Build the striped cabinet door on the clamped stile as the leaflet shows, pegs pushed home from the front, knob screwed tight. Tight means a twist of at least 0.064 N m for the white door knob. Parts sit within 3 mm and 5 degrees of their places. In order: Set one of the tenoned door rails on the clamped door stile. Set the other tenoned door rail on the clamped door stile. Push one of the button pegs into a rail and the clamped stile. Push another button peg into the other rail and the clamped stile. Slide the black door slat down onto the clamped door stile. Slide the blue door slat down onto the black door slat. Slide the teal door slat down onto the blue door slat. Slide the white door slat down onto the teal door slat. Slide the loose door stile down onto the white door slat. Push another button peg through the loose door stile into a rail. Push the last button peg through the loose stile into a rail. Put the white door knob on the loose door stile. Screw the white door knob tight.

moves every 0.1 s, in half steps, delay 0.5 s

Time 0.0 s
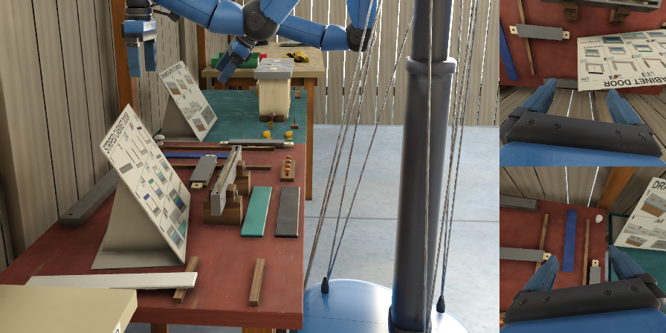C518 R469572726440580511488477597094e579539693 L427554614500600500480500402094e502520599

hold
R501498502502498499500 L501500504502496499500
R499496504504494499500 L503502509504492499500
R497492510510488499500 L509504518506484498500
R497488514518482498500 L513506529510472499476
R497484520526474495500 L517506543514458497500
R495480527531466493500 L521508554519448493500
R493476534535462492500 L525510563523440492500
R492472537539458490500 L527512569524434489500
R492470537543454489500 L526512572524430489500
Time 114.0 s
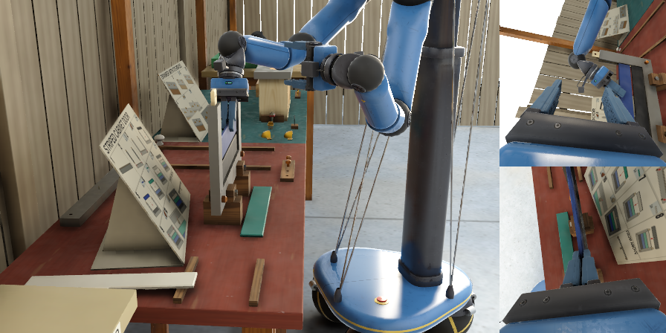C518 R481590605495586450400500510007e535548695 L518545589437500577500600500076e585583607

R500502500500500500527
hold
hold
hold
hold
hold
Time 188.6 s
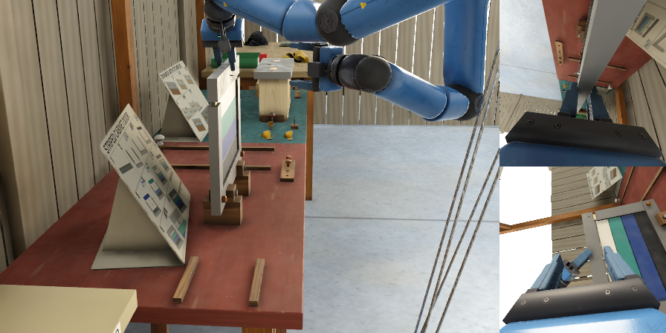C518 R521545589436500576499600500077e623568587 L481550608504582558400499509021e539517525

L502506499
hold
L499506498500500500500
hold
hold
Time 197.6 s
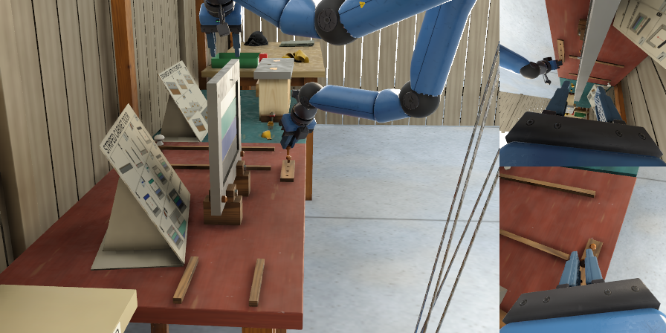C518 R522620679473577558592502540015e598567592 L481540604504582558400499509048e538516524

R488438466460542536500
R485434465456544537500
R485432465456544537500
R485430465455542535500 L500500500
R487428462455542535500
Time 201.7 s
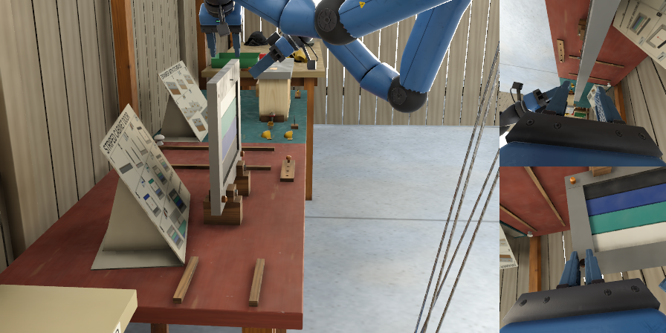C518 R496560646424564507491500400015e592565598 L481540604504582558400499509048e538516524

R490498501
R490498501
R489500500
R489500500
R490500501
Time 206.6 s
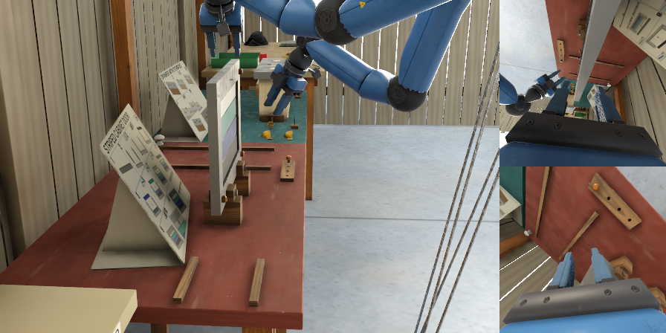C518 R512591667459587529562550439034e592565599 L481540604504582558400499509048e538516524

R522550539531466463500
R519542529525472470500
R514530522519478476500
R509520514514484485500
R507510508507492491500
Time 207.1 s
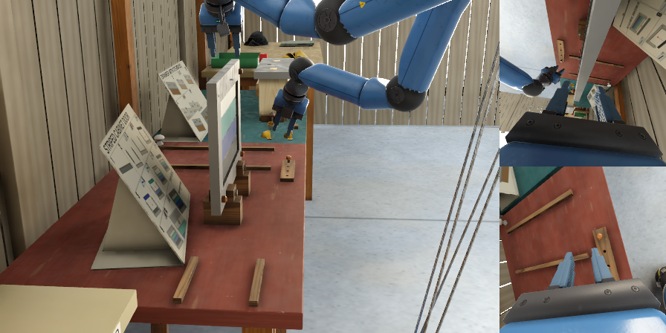C518 R519610680480585549595529487034e591565599 L481540604504582558400499509048e538516524

R503504503502496495500
R500500500
hold
hold
hold
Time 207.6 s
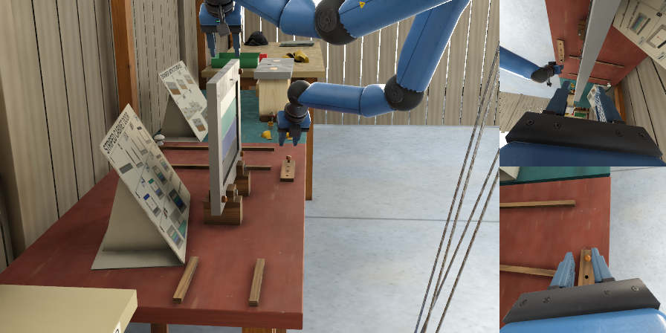C518 R524621688489577562599502515034e591565599 L481540604504582558400499509048e538516524

hold
hold
R503498501
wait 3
R500508500
R501516502
R499524504501500502500
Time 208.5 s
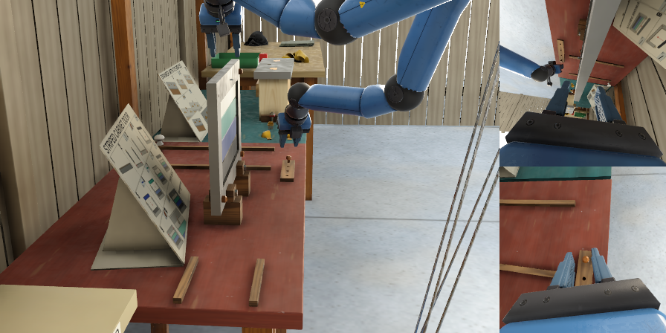C518 R525621688489577563599500517034e591565599 L481540604504582558400499509048e538516524

R498528507
R498530507
R499528509
R500522506
R499514504502500499500
R501506502
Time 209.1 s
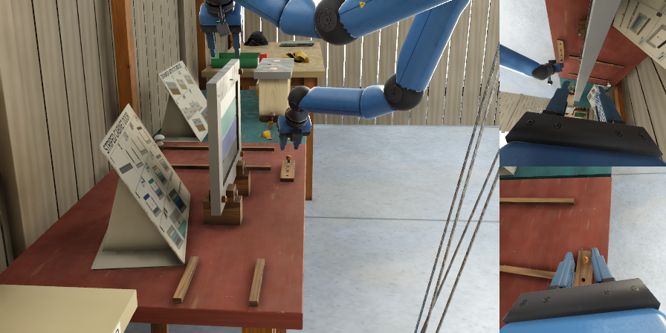C518 R525625689489577563599500517034e590564600 L481540604504582558400499509048e538516524

hold
hold
R500500500500500500466
hold
hold
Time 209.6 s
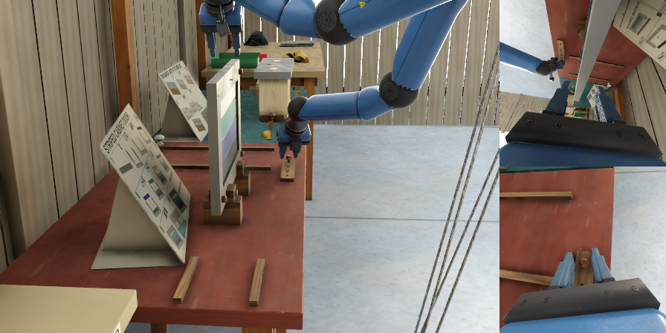C518 R524631691489577563599500517034e588563602 L481541604504582558400499509048e538516524

hold
hold
hold
R500496500
R500490500
R499482498
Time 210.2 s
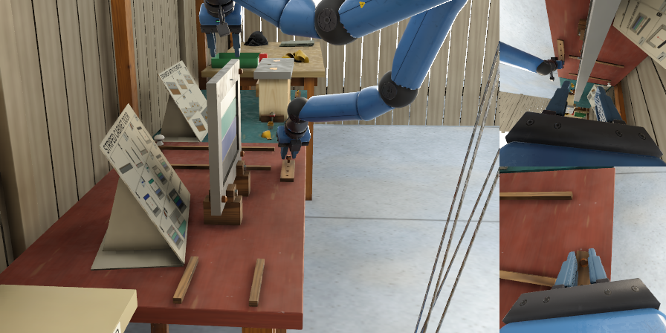C518 R524632691489576564599500517017e588563602 L481541604504582558400499509048e538516524

R499474498
R502468499
R502464499
R500466500
R500474500
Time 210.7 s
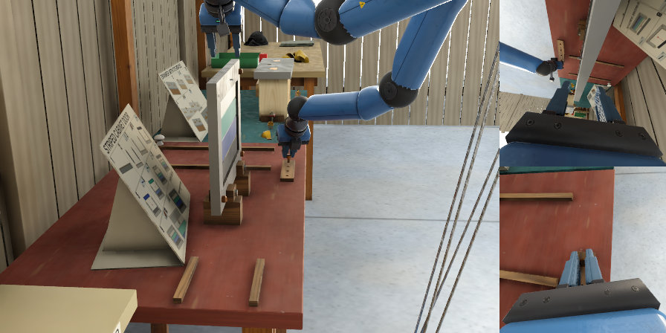C518 R524630691489576564599500517015e588563602 L481540604504582558400499509048e538516524

R500484500
hold
hold
hold
R497496492499502503500 L495500493500498500500
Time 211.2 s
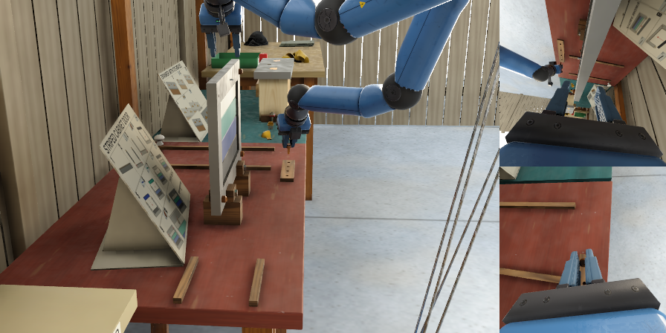C518 R524622691489576564599500517015e590564601 L481540604504582558400499509048e538516524

R496490482498506505500 L486500484500494500500
R492484465495510510500 L472500470500488500500
R487476447493514515500 L462500452503482501500
R484468425490520520500 L451502435503474501500
R480460409487524524500 L443504418500470500500
R479454395485526529500 L442506408500468500500
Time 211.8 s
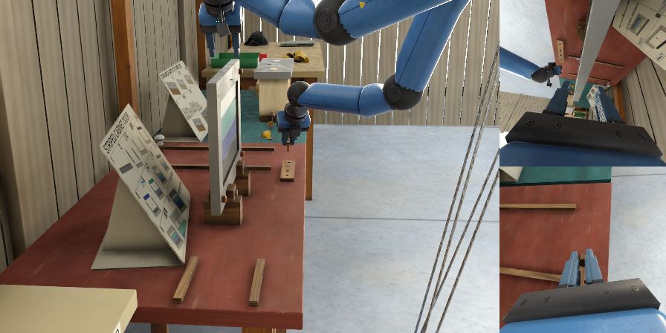C518 R524620689489577563599501516015e590564600 L480541603504582558400499507048e538516523

R477448387484528531500 L447512398500466500500
R478446385482530532500 L456516395500466500500
R477446383481530535500 L465520396499466498500
R477446383481528535500 L473526395497468499500
R478446385478526533500 L479528395497468499500
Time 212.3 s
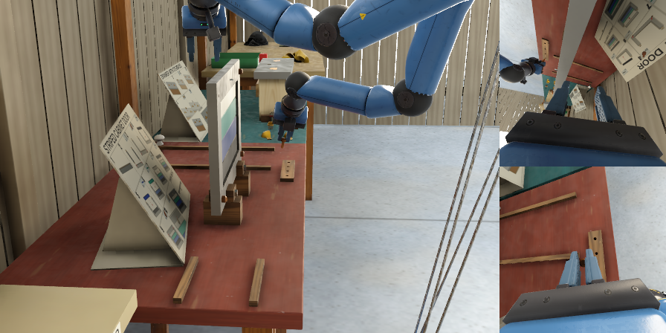C518 R519611671485579559598520497015e594566593 L467541587490581558401499485048e536522515

R480444384478526533500 L486530395499468498500
R481442381479526535500 L490532395499468498500
R481442381477526536500 L492532395500468500500
R482442383474526535500 L495530391500468500500
R482440385472524535500 L497530391500468500500
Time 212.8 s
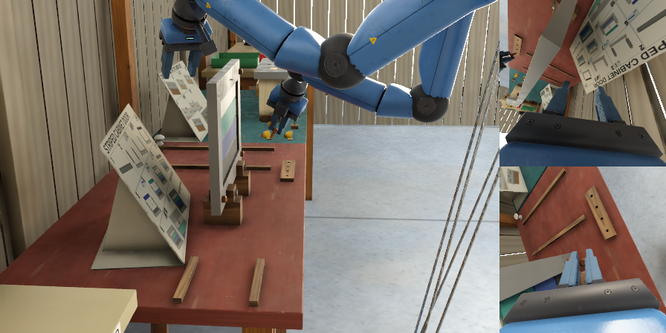C518 R513596639474582551582547467015e601568584 L456547558473582551411499455048e537533502

R483440383472524535500 L498530393499468503500
R485440382472522535500 L500530392499468503500
R486438384470522536500 L501530391499466503500
R488436383468522535500 L503530389499466503500
R487436386470520534500 L505530390499466503500
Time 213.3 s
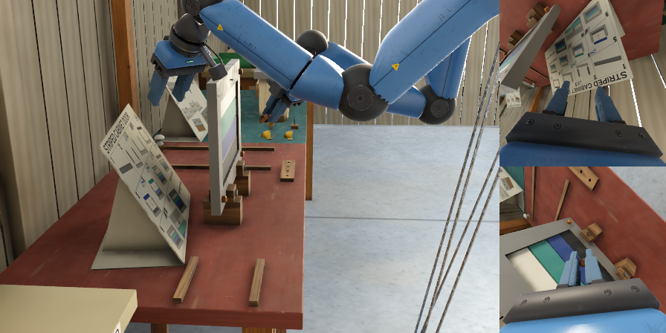C518 R507580607458580543551560438015e604569581 L453555528460582541429500430048e544545489

R489438391472518534500 L505528396499468503500
R490442400471518532500 L504524405499470504500
R493454420475514526500 L504520422499476504500
R491466439481510519500 L505516437499480503500
R482482462486506515500 L504510458500486500500
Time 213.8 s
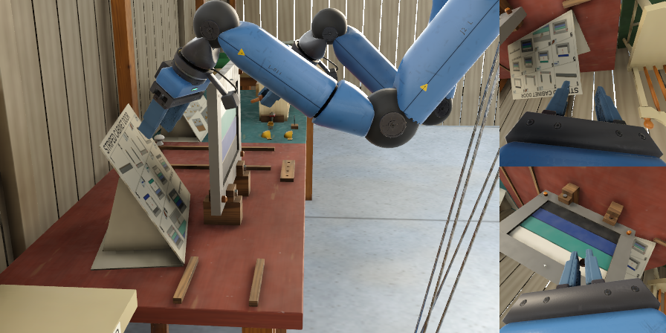C518 R503564575440573533516552416015e600568577 L453564498447581526454499411048e553554478

R474498480493502509500 L502504476500492500500
R463512496497500503500 L500502489
R458520509498500501500
R467518510 L500500500
R480510505
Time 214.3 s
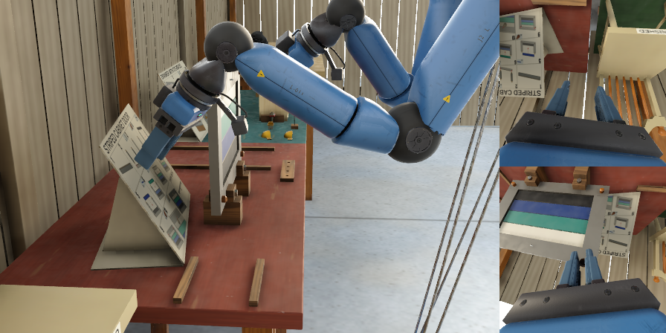C518 R500551552427563528493533406015e594567569 L454570476440579513477498403048e560558471

R492504503
hold
hold
hold
hold
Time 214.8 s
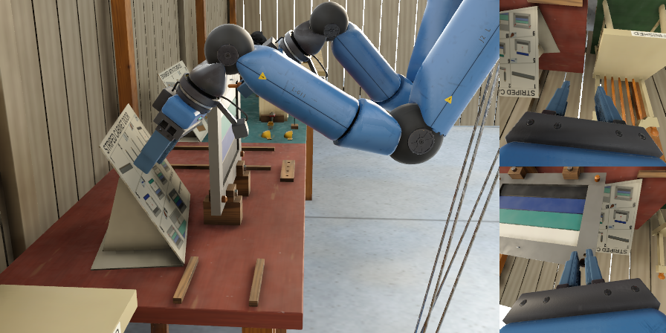C518 R491555553426561527491531405015e591566568 L453570473440579511479498402048e561558471

R498502501
R498504501
R496506501
R496508501
R495508504
R495508504
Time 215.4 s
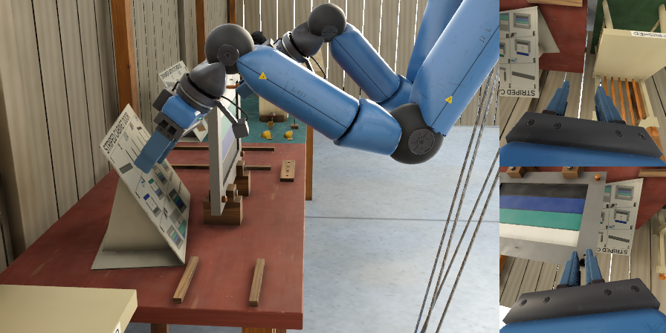C518 R490555553426561527491531405015e591566568 L454570473440579511479498402048e561558471

R494510502
R494510502
R497508503
R497508503
R496506501
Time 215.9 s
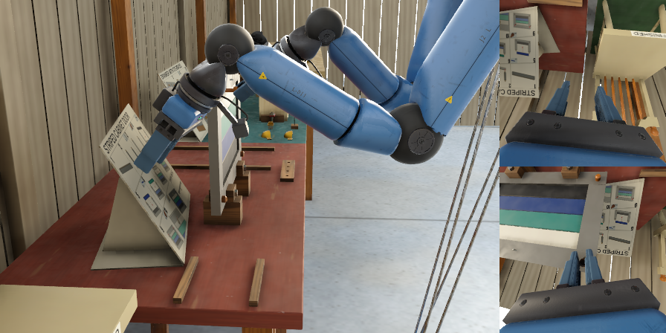C518 R489557553426561527491531405015e591566569 L454570473440579511479498402048e561558471

R496504501501500502500
R496502501
R496500501
R492498501
R489498500
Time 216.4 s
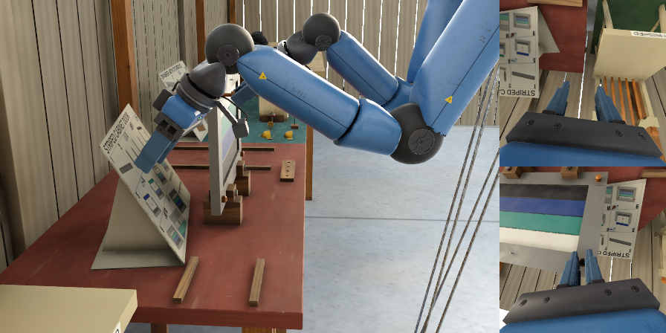C518 R488560554426561527491531405015e591566569 L454570473440579511479498402048e561558471

R489500500
R490500501
R490498501
R489498500
R489500500
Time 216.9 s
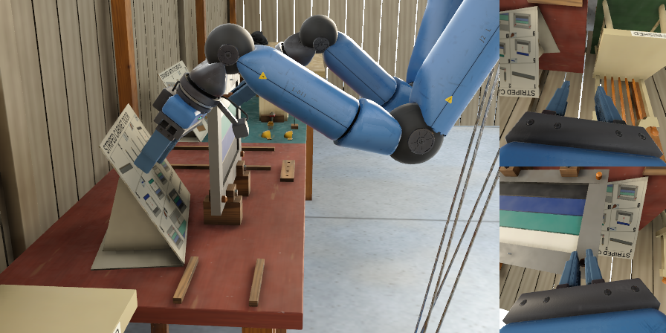C518 R486560554425561527491531405015e591566569 L454570473440579511479498402048e561558471

R489500500
R489500500
R489500500
R487500500
R487500500
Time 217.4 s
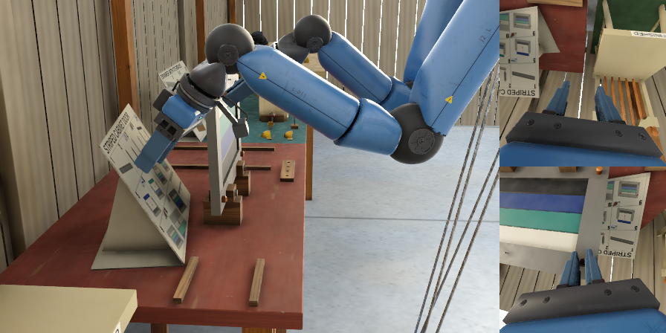C518 R483560555425561527491531405015e589565569 L454570473440579511479498402048e561558471

R487500500
R487500500500498500500
R485500501
R485500501
R497502499500500500500
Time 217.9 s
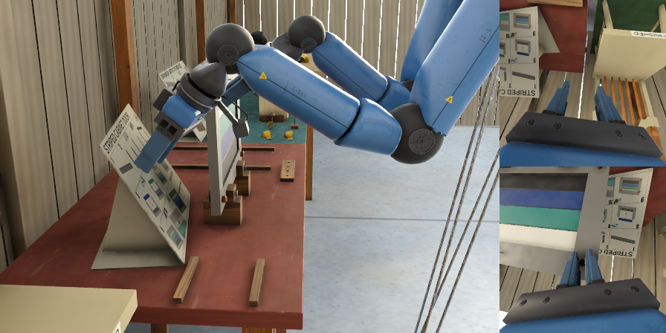C518 R480560555425561527491531405015e587565568 L454570473440579511479498402048e561558471

hold
hold
hold
hold
hold
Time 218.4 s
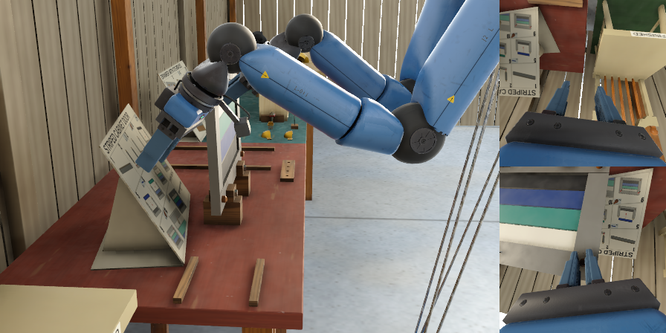C518 R479560555426561527492531405015e585564568 L454570473440579511479498402048e561558471

R498500501
hold
hold
hold
R497500499500500500519
